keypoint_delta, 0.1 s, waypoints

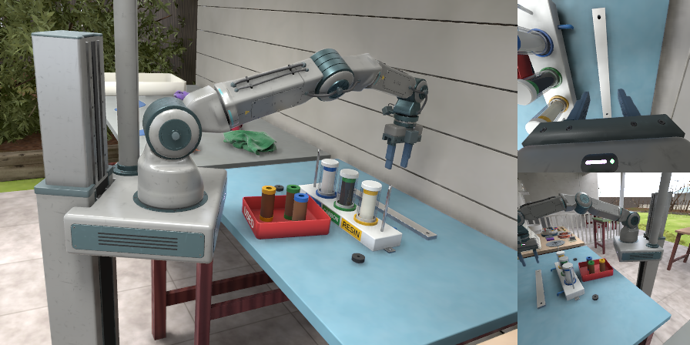R 446 394 1257, -1 100 0, 89 1 46, 52. Base. Camera 557, 3 34 94, 100 -7 0

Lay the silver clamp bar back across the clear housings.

R499512501505501502499500495 B500500500
